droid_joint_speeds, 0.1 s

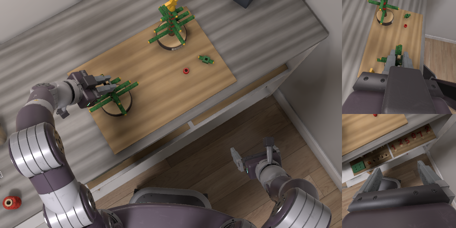R joints 30 -10 45 136 118 31 13, 332 -228 971, 56 21 -80, 35 -94 0, 94. L joints 25 27 8 113 -109 -49 44, 488 211 1032, 42 -59 -69, -81 -59 1, 21. Torso joints 722. Base. Camera 148 8 2163, 22 1 -97, 7 -100 1

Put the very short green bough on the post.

[0.00, 0.00, 0.00, 0.00, 0.00, 0.00, 0.00, 0.00, 0.01, 0.09, 0.07, -0.02, 0.11, 0.02, -0.18, 1.00, 0.000, 0.000, 0.000, 0.00]
